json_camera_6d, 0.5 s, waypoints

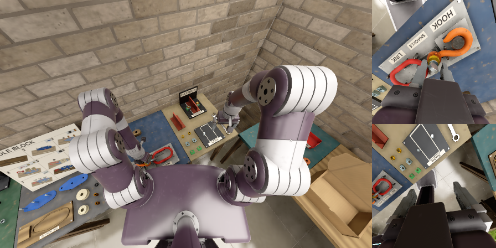R 202 20 687, 0 53 85, 100 -1 1, 94. L -259 233 790, 0 54 84, -96 -25 16, 36. Base. Camera 879, 0 -53 -85
{"right": {"position": [0.202, 0.020, 0.687], "rotation": [-0.018, -0.845, 0.534, 1.000, -0.015, 0.011], "gripper": 0.094}, "left": {"position": [-0.259, 0.233, 0.790], "rotation": [-0.294, 0.804, -0.517, -0.956, -0.246, 0.160], "gripper": 0.036}, "base": [0.000, 0.000, 0.000]}

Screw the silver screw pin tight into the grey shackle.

{"right": {"position": [0.202, 0.020, 0.687], "rotation": [-0.018, -0.846, 0.534, 1.000, -0.015, 0.011], "gripper": 0.094}, "left": {"position": [-0.259, 0.233, 0.789], "rotation": [0.142, 0.832, -0.536, -0.990, 0.124, -0.070], "gripper": 0.000}, "base": [0.000, 0.000, -0.001]}
